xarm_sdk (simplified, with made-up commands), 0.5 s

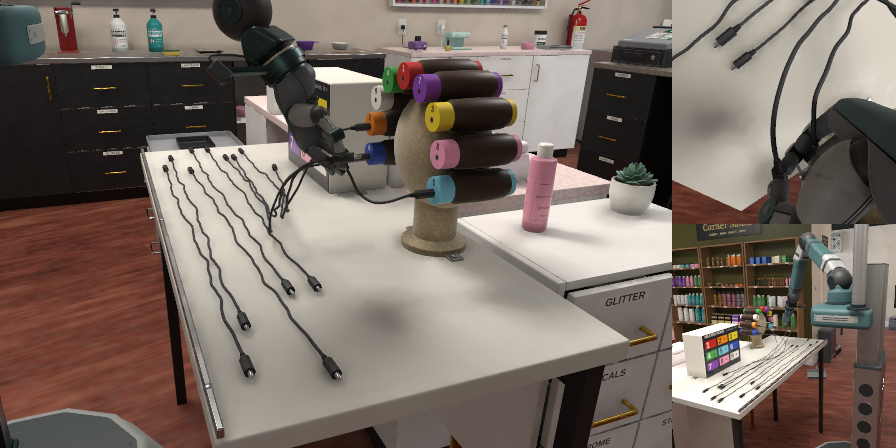R 524 -393 188, 38 -85 -38, 32 50 -80, 2, tips 18 35 107, 19 58 109, 7 45 63. Camera 254 -1036 370, 34 87 -36, 93 -36 2
arm.set_servo_cartesian([523.8, -392.9, 187.5, -115.2, 27.6, -168.2])
arm.set_gripper_position(14)
arm.move_thumb(18.4, 34.9, 106.9)
arm.move_index(18.6, 57.9, 108.8)
arm.move_middle(6.8, 45.0, 62.8)

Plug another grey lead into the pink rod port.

arm.set_servo_cartesian([590.2, -407.2, 187.5, -112.1, 16.1, -150.1])
arm.set_gripper_position(3)
arm.move_thumb(20.5, 58.9, 90.0)
arm.move_index(23.5, 34.9, 90.8)
arm.move_middle(6.8, 45.0, 62.9)
